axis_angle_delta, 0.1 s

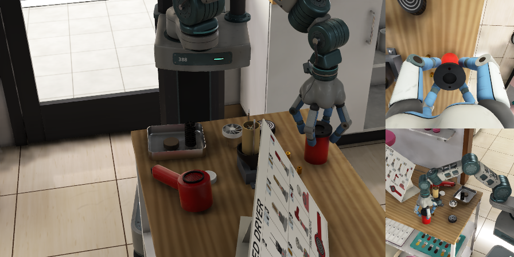R 573 334 80, 0 0 -100, 52 86 0, 60, tips 0 -39 158, 40 0 157, 0 39 158, -39 0 158. Base. Camera 1844 56 901, -84 -2 -53, -1 100 -3

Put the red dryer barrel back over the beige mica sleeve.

position: 0.0 0.0 0.1; gripper: 4.2; thumb: 0.0 0.4 0.0; index: -0.4 0.0 0.0; middle: 0.0 -0.5 0.0; ring: 0.5 0.0 0.0
base: 0.0 0.0 0.0
